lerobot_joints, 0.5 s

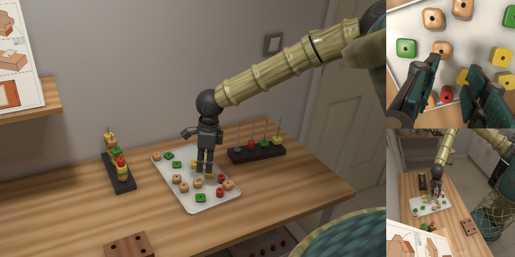R joints 122 34 36 101 -65 -51 -8, 767 -221 91, 3 3 -100, 81 -59 0, 38. Torso joints 681. Base. Camera 30 260 814, 72 -42 -55, -50 -86 1
{"j1.pos": 122.4, "j2.pos": 33.6, "j3.pos": 35.7, "j4.pos": 101.1, "j5.pos": -64.8, "j6.pos": -51.5, "j7.pos": -7.8, "grip.pos": 34, "t1.pos": 681.2, "forward.pos": 0.0, "left.pos": 0.0, "turn_left.pos": 0.0}

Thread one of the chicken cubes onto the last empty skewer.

{"j1.pos": 119.8, "j2.pos": 30.7, "j3.pos": 37.1, "j4.pos": 100.6, "j5.pos": -66.3, "j6.pos": -52.1, "j7.pos": -11.3, "grip.pos": 34, "t1.pos": 680.3, "forward.pos": 0.1, "left.pos": 0.0, "turn_left.pos": 0.0}
